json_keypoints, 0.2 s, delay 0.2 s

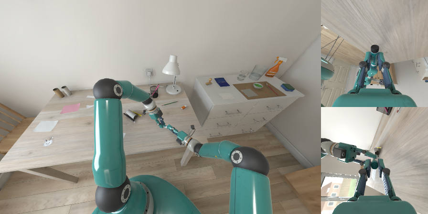R 483 236 108, 14 98 -11, 29 -15 -95, 19. L 472 297 104, 7 -46 -89, 99 17 0, 18. Camera 125 48 751, 54 41 -73, 60 -80 0
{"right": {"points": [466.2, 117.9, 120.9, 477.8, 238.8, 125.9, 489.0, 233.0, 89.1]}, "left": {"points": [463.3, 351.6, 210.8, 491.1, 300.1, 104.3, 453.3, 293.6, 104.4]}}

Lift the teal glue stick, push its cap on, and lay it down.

{"right": {"points": [465.2, 125.2, 119.5, 479.0, 244.7, 115.6, 484.8, 241.7, 96.6]}, "left": {"points": [456.7, 350.4, 211.4, 478.3, 299.6, 104.4, 459.1, 294.2, 105.0]}}
